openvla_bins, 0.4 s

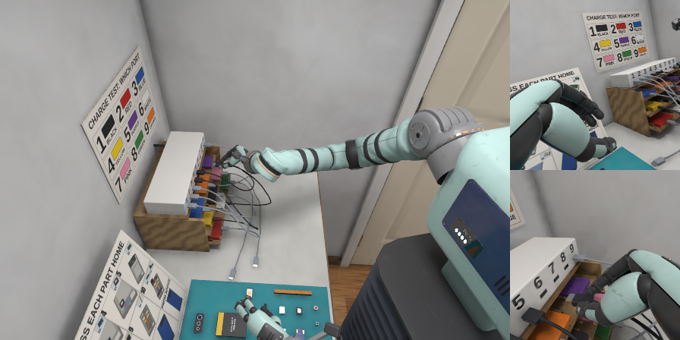R -99 -21 968, -79 39 48, 8 -71 70, 4, tips 13 27 104, 13 50 106, 6 37 53. L 2 282 660, -17 -1 99, 84 52 15, 26, tips 13 -20 104, 18 -58 105, 4 -58 105. Base. Camera 875, 0 -70 -71

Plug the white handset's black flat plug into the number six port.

105 131 135 128 129 130 0 128 128 128 128 128 128 128 128 128 128 128 128 128 128 128 83 128 128 128 128 128 128 128 128 128 128 128 128
